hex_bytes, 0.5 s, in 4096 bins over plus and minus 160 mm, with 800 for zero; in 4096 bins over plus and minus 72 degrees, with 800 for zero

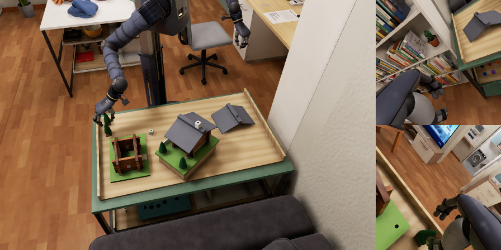R -426 1009 942, -8 100 0, -84 -7 -54, 42, tips 15 19 124, 24 75 125, 6 75 125, -10 40 66, -21 39 60. L 327 928 1528, 0 100 0, -57 0 82, 24, tips 15 -27 124, 24 -66 125, 6 -66 125, -10 -40 66, -21 -39 60. Base. Camera 1144, 0 74 67, 100 1 0

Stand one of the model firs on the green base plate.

71E8218CD7FB7D97E6917800800800800800800800800800800800800800800800800800800800800800BFF800800800800800800800800800800800800800800800800800800
